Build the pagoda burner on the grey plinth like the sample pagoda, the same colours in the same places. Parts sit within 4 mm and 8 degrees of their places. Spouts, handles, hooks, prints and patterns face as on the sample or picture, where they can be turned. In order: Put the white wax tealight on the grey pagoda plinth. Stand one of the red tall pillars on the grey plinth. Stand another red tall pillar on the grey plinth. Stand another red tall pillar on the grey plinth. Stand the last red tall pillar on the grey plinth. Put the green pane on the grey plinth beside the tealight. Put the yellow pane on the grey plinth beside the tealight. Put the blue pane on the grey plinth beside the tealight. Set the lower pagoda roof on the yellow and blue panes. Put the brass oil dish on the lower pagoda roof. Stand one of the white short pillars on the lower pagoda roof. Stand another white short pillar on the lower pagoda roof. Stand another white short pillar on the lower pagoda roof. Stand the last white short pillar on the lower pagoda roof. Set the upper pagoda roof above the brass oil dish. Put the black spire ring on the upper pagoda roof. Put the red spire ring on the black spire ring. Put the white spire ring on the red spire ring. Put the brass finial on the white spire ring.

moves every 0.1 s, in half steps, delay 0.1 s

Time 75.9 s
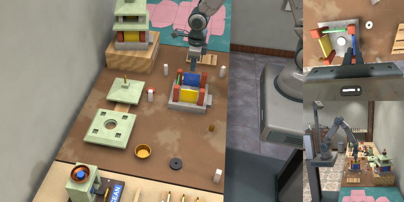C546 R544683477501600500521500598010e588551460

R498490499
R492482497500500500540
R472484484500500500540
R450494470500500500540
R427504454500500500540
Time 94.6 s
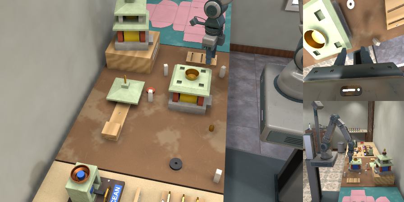C546 R564677485506600495552501586041e599546459

R576526565498532493500
R560526550498528493500
R542526537496524495500
R529538525498514496500e490522543
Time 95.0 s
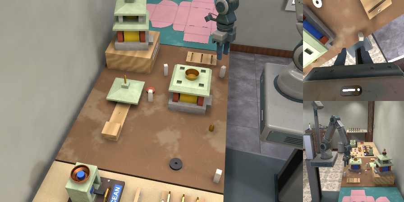C546 R579682497509599490570501572041e600548468

R524550521
R515550514
R505538506
R500520500
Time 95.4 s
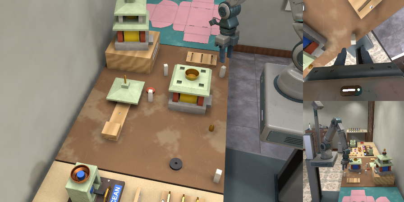C546 R584691502510599488574500567041e597553477

hold
hold
hold
R500510500
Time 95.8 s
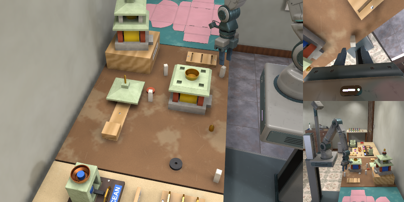C546 R584694502510599488574500567041e596555479

R500522500500498500500
R498538499
R498548499500498500500
R500544500
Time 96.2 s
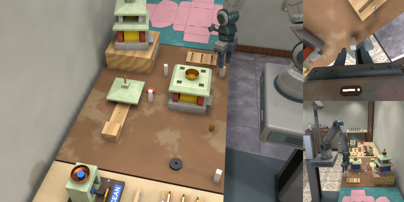C546 R584699501511599488573500568041e593558481

R500532500
R500516500
hold
hold
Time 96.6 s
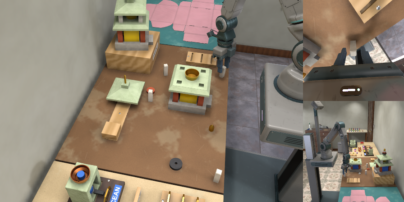C546 R584705502510599489573500568041e590563486

R500500500500500500469
hold
hold
hold
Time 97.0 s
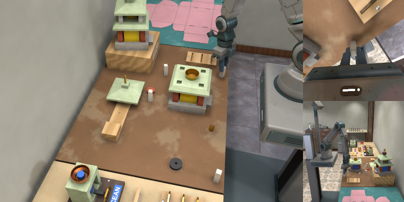C546 R584705502511599489573500568017e590563486

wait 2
R500486500
R500470500
R501444498
R500422497
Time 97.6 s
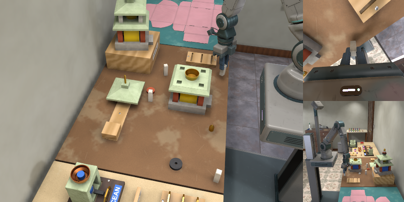C546 R584701502510599489573500568017e591561484

R492408491
R484410485500498500500
R479428479500492500500
R475446476500486500500
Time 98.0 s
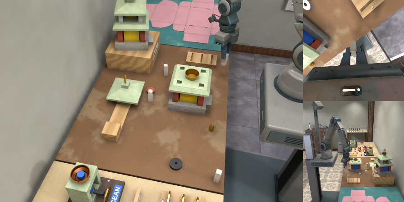C546 R582683500510599489573500569017e599550472

R465456466500476500500
R453454456500466500500
R442452444498460499500
R437452437498460499500
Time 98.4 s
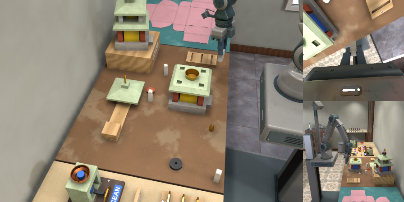C546 R574674492512599492558500581017e603545462

R434454435500462500500
R434456435500462500500
R444464445500464500500
R456478456498466499500
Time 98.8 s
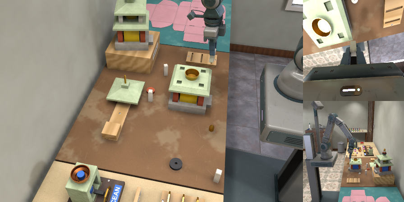C546 R561664479515599495534499594017e605543454

R469502469497478500500
R475522476499490502500
R485532486
R492530494
